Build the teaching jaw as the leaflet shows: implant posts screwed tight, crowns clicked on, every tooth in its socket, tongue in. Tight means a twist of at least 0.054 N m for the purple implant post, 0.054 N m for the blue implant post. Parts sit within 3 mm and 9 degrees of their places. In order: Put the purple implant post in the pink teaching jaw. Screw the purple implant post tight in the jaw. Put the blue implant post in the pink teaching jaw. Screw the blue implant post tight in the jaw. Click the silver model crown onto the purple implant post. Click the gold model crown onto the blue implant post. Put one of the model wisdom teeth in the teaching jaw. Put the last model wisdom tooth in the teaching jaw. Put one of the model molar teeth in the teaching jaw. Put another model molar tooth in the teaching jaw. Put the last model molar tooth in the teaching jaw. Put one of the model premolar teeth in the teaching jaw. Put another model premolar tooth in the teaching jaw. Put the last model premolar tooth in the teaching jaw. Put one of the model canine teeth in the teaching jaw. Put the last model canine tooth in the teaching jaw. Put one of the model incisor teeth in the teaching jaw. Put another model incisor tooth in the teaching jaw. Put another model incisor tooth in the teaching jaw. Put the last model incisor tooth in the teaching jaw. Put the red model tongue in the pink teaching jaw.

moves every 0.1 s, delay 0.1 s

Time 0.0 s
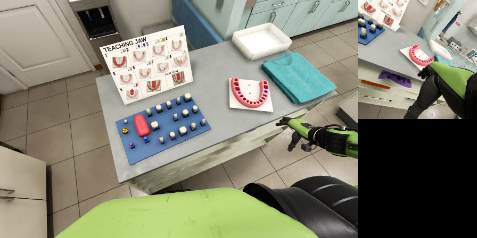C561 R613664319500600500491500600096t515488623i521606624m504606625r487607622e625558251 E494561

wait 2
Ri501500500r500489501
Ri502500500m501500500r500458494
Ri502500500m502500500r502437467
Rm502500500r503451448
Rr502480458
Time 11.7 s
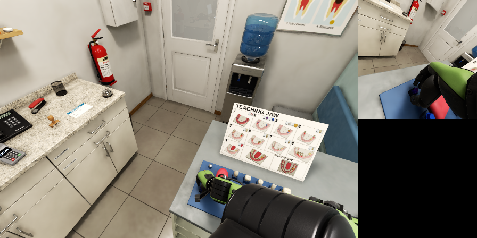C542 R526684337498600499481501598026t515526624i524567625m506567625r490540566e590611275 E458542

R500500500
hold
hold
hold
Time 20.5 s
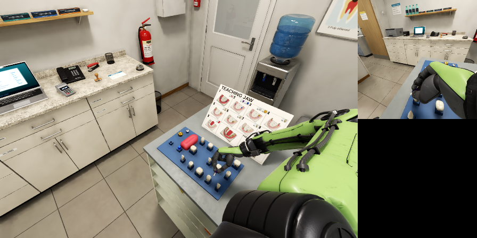C542 R542663348460581456426500567002t516538623i524553625m505556625r490543556e593568313 E458542

B483500411
B483500414
B484500419
B485500424
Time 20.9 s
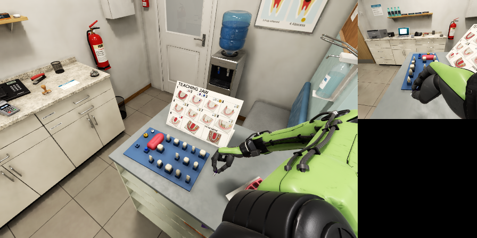C542 R542663348460581456426500567002t516538623i524553625m505556625r490543556e593568313 E458542

B486500431
Rt498511496 B488500440
B490500449
B492500461
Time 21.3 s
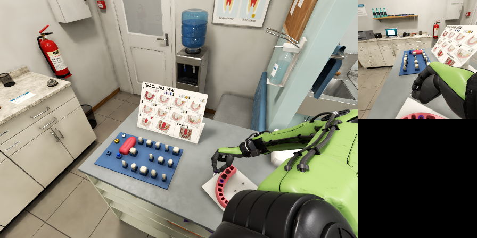C542 R542663348460581456426500567002t516538623i524552625m505557625r490543556e593568314 E458542

R498499501 B494499473
Rt499508497i499497499m500493496 B497499484
R497499500500499500500t498506498i499498499m500494497r500501500
hold
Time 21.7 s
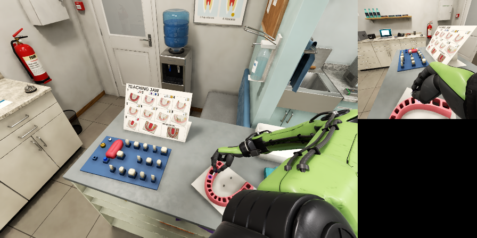C542 R541663348460581456425499567003t515537623i524553625m505557625r490543556e593568314 E458542

hold
R500500500t499507498
hold
hold
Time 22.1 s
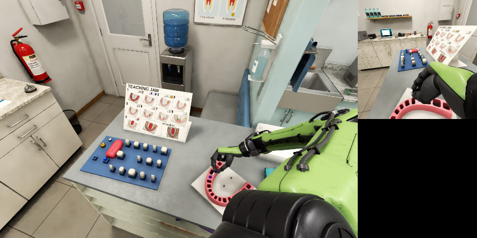C542 R541663348460581456425500566003t514537624i524552625m505557625r490544556e594568314 E458542

hold
R483503507507496492500 B500500500
R468505513515493485500
R465505513518495483500t500508497
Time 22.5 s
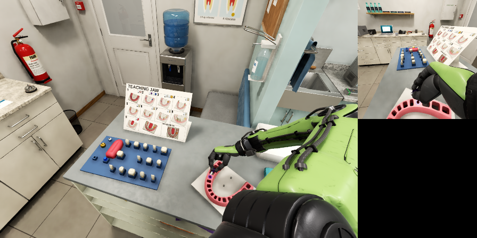C542 R537664350468586461423501564003t514537624i523552625m505557625r490544556e591566316 E458542

R470505511518499484500t500510497i500497500m500493497
R479504507518502485500t500511496i499496499m500492496
R489503503517505486500t500511496
R499503498515509487500t500512496m500491496
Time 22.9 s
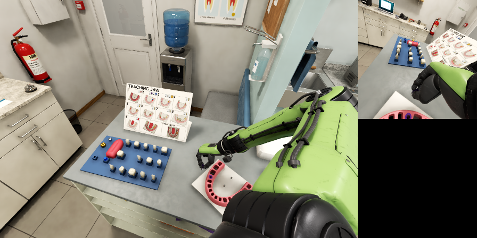C542 R527666355491598485423503563002t515538623i524552625m505557625r490544556e586560323 E458542

R507503494513511487500t500507498i500498499m500493497
R517507489510514488500t500508498
R524512486506515491500t500509497i499497499m500492496
R523518491498511502500t500511496m500491496
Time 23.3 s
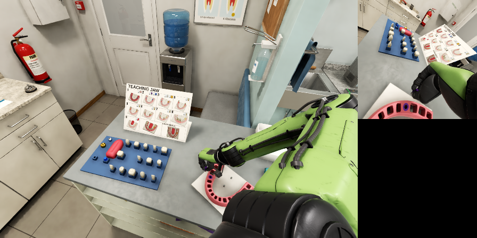C542 R532669352509600502436504577002t515537624i524552625m505557625r490544556e589563320 E458542

R517521497493505512500t500507498i499498500m500493497
R509513501494501510500
R503504501t500508498i499497499m500492497
Rt500508498m500493497
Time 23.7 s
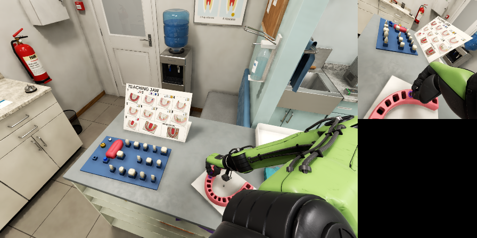C542 R538675350498600495441503581003t515537624i524552626m505557625r490544556e594570311 E458542

hold
Rt500508497i500498499
hold
hold
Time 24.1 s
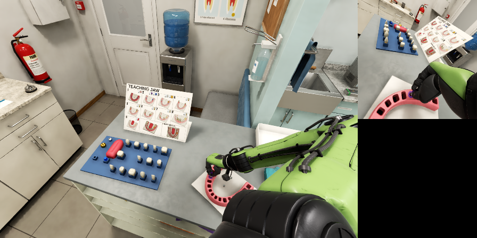C542 R538675350498600495441503581002t515537624i524552625m505557625r490544556e595570311 E458542

hold
R499500500
hold
R500501500500501501500
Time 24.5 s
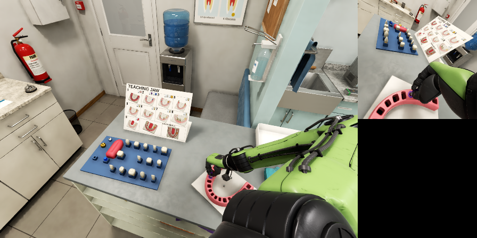C542 R538675350498600495441503581002t515537624i524552625m505557625r490544556e595570311 E458542

R500502500500501503500
R500503500501500503500
R500504499502500502500
R500505499503501501500
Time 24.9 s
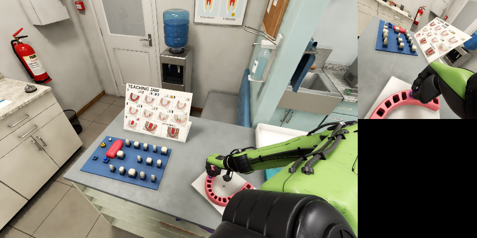C542 R538677350494600496442500581002t515537624i524552625m505557625r490544556e597574307 E458542

R500505499504501501500
R499506499505500499500
R498506499506500497500
R498504499505500497500
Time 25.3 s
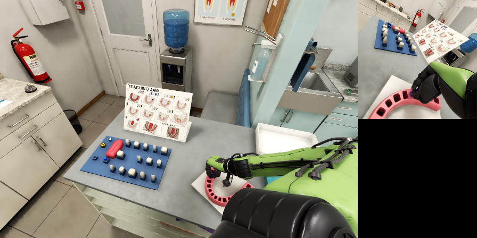C542 R538679350495600502442496582002t515537624i524552625m505556625r490544556e598579302 E458542

Rt500510497i499497499m500493497
R500502501501500499500t501511496
Rt501513496i498496499m500492497
R500501501i499497499
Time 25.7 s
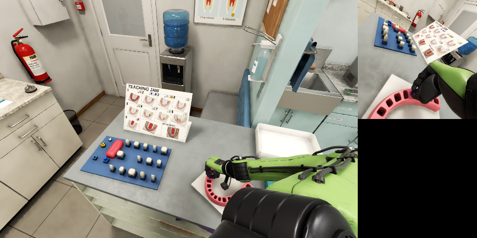C542 R537679351498600506442494582002t515537624i524551625m505555625r490544556e599584299 E458542

hold
Rm500493496
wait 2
R501501501497508503500
R502501502495518505500
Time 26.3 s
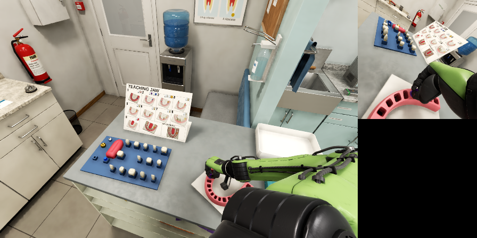C542 R537679351497600504446495584002t515537624i524551625m505556625r490544556e599583299 E458542

R501501502496532505500
R501501502498543504500
R500502501500545498500
R499502502499542492500
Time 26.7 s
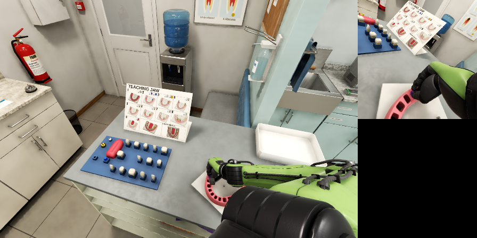C542 R538679351493600504491496599002t516537624i524551625m505555624r490544556e598590294 E458542

R499501502496543493500
R500501503496546499500
R501501503497550503500
R502501502498551502500
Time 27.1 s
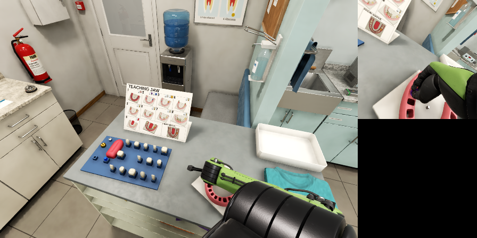C542 R537679351499600500561501579002t515537624i524552625m505556625r490544556e580619285 E458542

R501501502499552501500
R501501501502552499500
R500501500503542498500
R500501500502522499500
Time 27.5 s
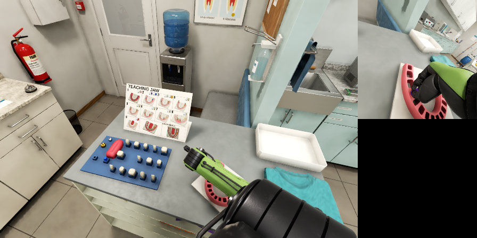C542 R537679351500600501598500520001t515538624i524552625m505557625r490544556e562627291 E458542

R501501500i498495498
hold
hold
Rt500506498i499497499m500495498
R501501499500499500500t500501500i500499500m500499500
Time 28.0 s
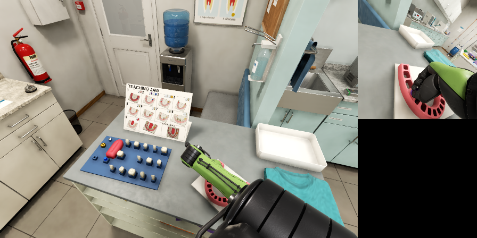C542 R537679351500600502599500515002t515538624i524552625m505557625r490544556e561628291 E458542

Rt500499500i500501500m500501500
R502501499499495500500t500497500i500503500m500503500
R503501499498476501500t500496500i500504500m500504500
R502501499498455501500t500494500i501510500m500506500r500499502
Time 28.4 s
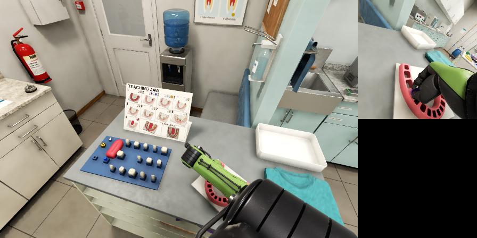C542 R538680350499600500595501530008t515535624i524555626m505560625r490544556e565627289 E458542

R502500499499445500500t500495500i500511499r500498506
R500500499501443499500i499507499m501502500r500497506
R499500499502443497500i499502500m501500500r500498506
R498500499503444496500r500499505
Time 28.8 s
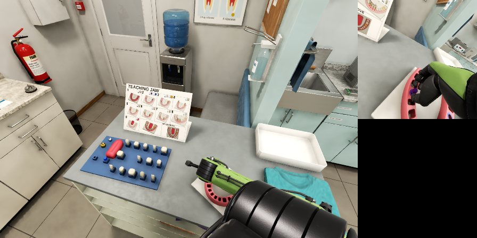C542 R538680351502600500542499591019t515530624i524565625m506564625r490540562e585614284 E458542

R500500499504450501500i500499500
R502500499502457508500i500499500
R501500499499458508500
R499500500501452499500
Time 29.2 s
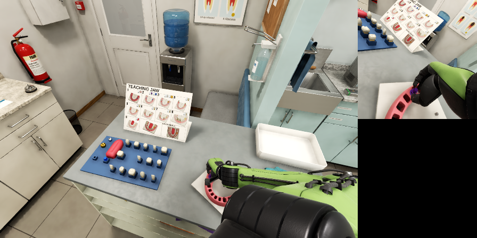C542 R538680350496600504483496598019t515530624i524564625m506564625r490540566e597596290 E458542

R498500499506452491500
R499499499506470493500
hold
hold
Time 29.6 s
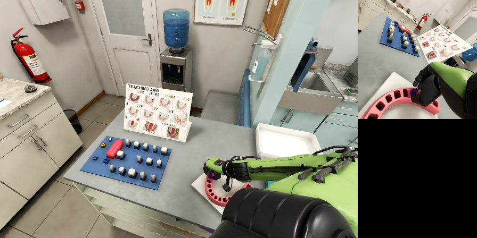C542 R538680350501600509434494575019t515530624i524564625m506564625r490540566e599583298 E458542

hold
R500500500
hold
hold
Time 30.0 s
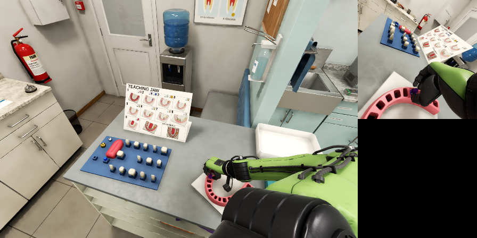C542 R538680350501600508434494575019t515530624i524564625m506564625r490540566e599583299 E458542

R500500500
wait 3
Rt500504500i500495500m500495500
R500499500500501500500
Ri500495500m500495500
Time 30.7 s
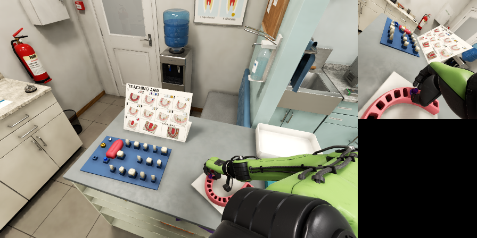C542 R538680350501600508435494576014t515532624i524561625m506561625r490540566e599583299 E458542

R500500500499502501500t500503500i500495500m500495500
R500500500499503501500t499503500i500495500m500495500
R500500501498507502500t499503500i500494500m500495500
R500501501495525506500t499500500i499498500m500499500
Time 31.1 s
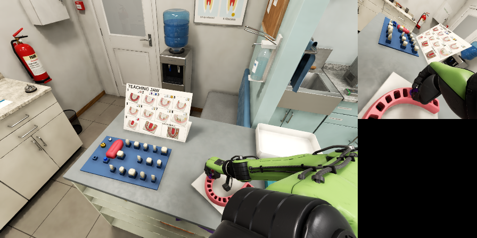C542 R538680350500600507438494578006t515535624i524556626m506556626r490540566e599583299 E458542

R501501500494543509500t501506498i499497498m500498498r500500499
R501501499498546504500t502512496i498496497m500495497r500500497
R499501499501542495500t503514495i498494497m499493496
R497500501499541491500r500500497
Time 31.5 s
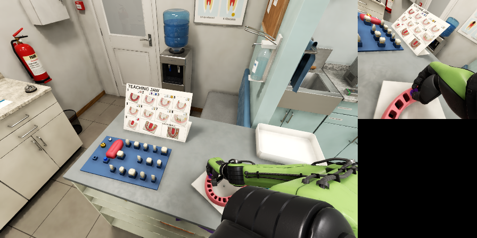C542 R538680350495600503483496599005t515536624i524555625m507556625r490540564e598592292 E458542

R497499502496546497500r500500497
R499499502497552503500t502512496
R500499502498555504500r500500497
R500499502499555502500
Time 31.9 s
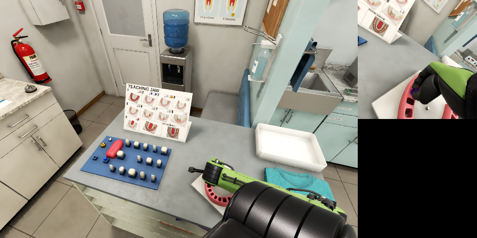C542 R537680351500600499559501581005t515536624i523555625m505555625r490540560e578620285 E458542

R500499502501555500500r500501497
R499499501503550499500
R499499501502530498500
R499499502501511499500r500501499
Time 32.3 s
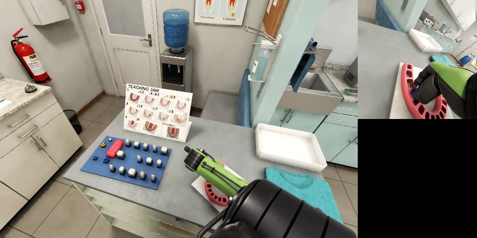C542 R537680350500600501598500519005t515537624i523556625m505556625r490541557e562628291 E458542

hold
hold
R499499501500498500500t502508497i499495498m500495498r500501499
Rt500502499i500499499m500499499r499500500
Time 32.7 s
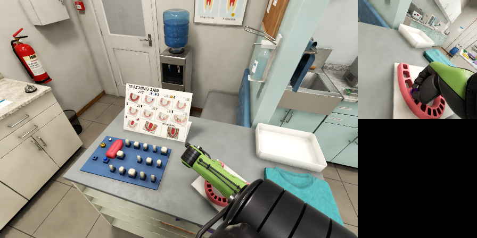C542 R537680351500600501599500514005t515536624i523556625m505556625r490542556e561628291 E458542

R499499501500498500500t500499500i500501500m500501500r500499500
R500499501500494500500t500498500i500502500m500502500r500499501
R501499502499476501500t500496500i499503500m500503500
R501500501499455502500t500495500i500504500m500504500
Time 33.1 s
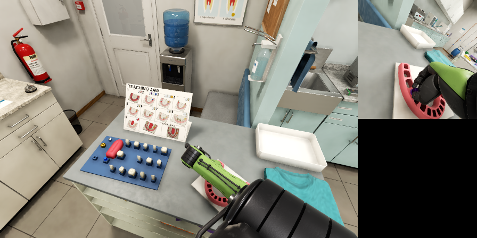C542 R537680351500600500597500523009t515535624i524558625m505558625r490542557e565627289 E458542

R501500500500445501500t500498500i500503500
R500500498501443499500t500499500i500503500m500503500r500500502
R499501498502444496500t500499501r500499505
R499501498502445495500m501502500r500499506
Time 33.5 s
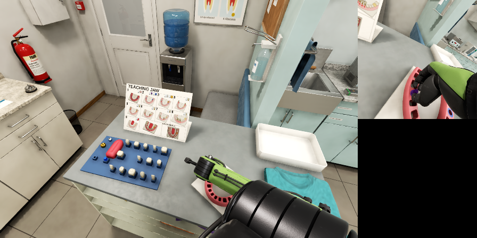C542 R537680351500600500559500580015t515532623i524562625m505562625r490542557e580618285 E458542

R500501498504451500500m501501500r500499506
R502500499502457508500
R502500500500458508500r500500502
R500501500502453498500r500500501
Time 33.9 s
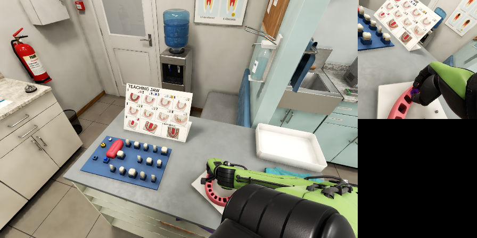C542 R538680351496600504482495598018t514530624i523563625m506564625r490540565e598591293 E458542

R499500499506453490500r500500501
R499499499506470493500
hold
R501500500500499500500
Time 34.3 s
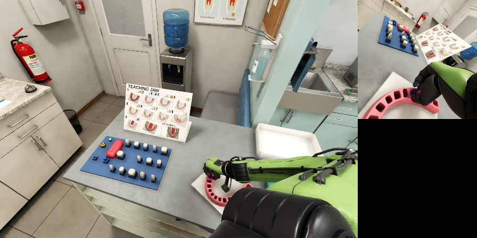C542 R538680350502600510434494575018t514530624i523563625m506564625r490540566e599584298 E458542

R501500500
hold
hold
hold
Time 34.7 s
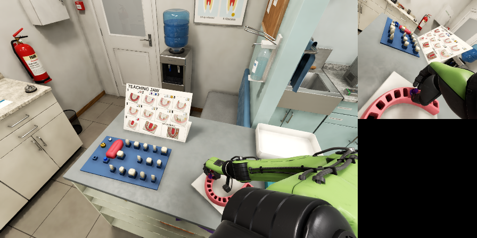C542 R538680350501600509434494575018t514530624i523563625m506564625r490540566e599584298 E458542

hold
Rt501506500i500495500m500495500
R500500500500501500500
R500500500499502500500t500505500i500495500m500495500
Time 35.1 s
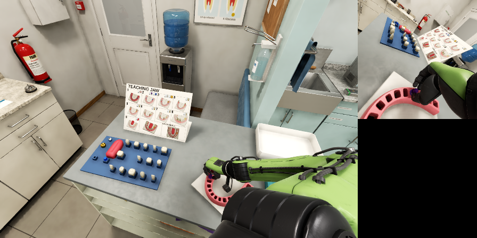C542 R538680350502600509435494576010t515534625i523560626m506560625r490540566e599584298 E458542

R500500500499502501500t500503500i500495500m500495500
R500500501499502501500t500500499i500495500m500495500
R500500501498507502500i500499500m500495500
R500501501495525506500t501506498i500498499m500499499
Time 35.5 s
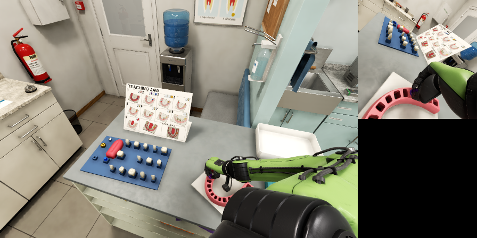C542 R538680351500600507440494579007t515534624i524556626m506555626r490540566e599584298 E458542

R501501500493543509500t501513497i499496498m500497498r500500498
R500500499497546504500t502516496i499494498m500496497r500500497
R497501500500543495500t503516495i498493497m499493496r500500497
R496500502498542492500r500500497
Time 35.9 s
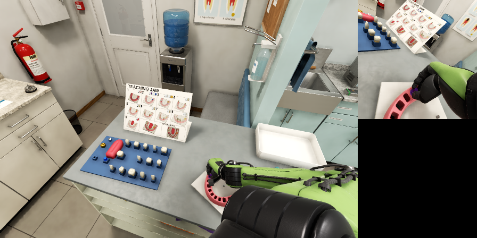C542 R538680351496600504491496600005t514537624i524556626m507556626r490540564e597593292 E458542

R497499502496547498500r500500497
R499500503497552503500r500500497
R500500503498554503500
R499499502499555502500i499494498r500501497
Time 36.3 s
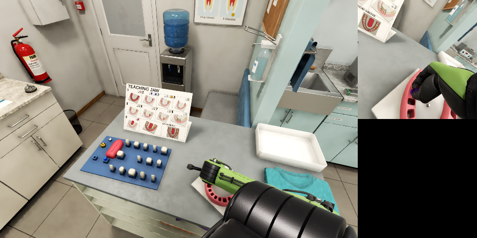C542 R538680351499600500560501580004t514536624i523555625m505555625r490540560e583616284 E458542

R499499502500556500500
R498500502502549498500
R498500502502528498500r500501498
hold
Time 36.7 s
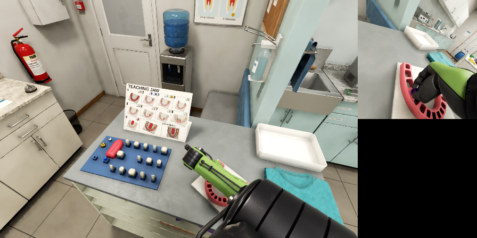C542 R537680350500600501599500517004t513537624i524556625m505557625r490542557e562628291 E458542

hold
R500499502500499500500t504513496m500493497r500501500
R499499503500498500500t502506498i499497499m500497499
Rt500499500i500501500m500501500r500499500
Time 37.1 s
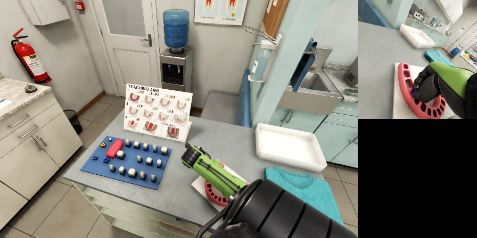C542 R537680351500600501599500517004t514537624i524556625m505556625r490543556e561628291 E458542

R500499503500495501500t500498500i500502500m500502500r500499500
R500500503499479501500t500497500i500503500m500503500
R501500502498461501500t500497500i500504500m500504500
R501500500500453501500t501495500i500506500m500505500r500499503
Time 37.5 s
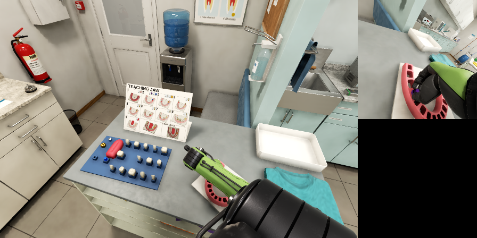C542 R538680351499600499589501546012t513533624i524559625m505560625r490542556e569625288 E458542

R500500498501452500500r500499505
R499500498501452498500t501498500m501502500r500499507
R498501499502452497500r500499506
R499502499504454500500t501500500r500500504
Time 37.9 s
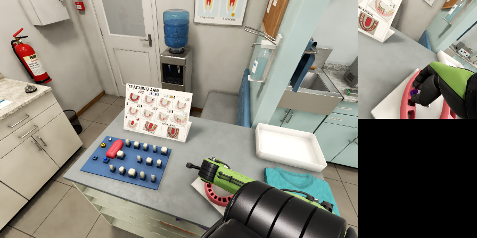C542 R537680351501600500545499589019t514530624i524564625m506564625r490540562e581617285 E458542

R501501499505455505500r500500503
R502500499502454506500
R502499499500453504500
R500499499503453495500
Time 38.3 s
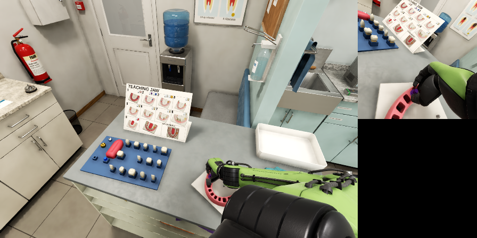C542 R537680351494600504470495595019t515530624i524564625m506564625r490540566e598590294 E458542

R498500499509454488500
R498499499508469490500
R500499498504488495500
hold
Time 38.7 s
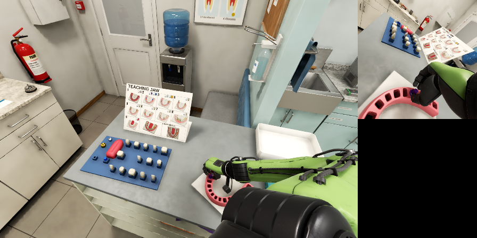C542 R538680351504599512431494572019t515530624i524564625m506564625r490540566e599585297 E458542

R500500500500500500500
R500500501t500503500i500498500m500497500
R500500501499501501500t500505500i500495500m500495500
R501500500t500505500i500495500m500495500
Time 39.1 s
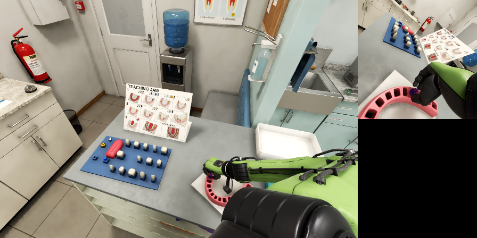C542 R538680351504599512431494572014t515532624i524562625m506561626r490540566e599585297 E458542

R501500499499501501500t500505500i500495500m500494500
Rt500505500i500495500m500495500
R500500500499503501500t500501500i500494500m500494500
R500500500498505501500t500502499i500498499m500499499
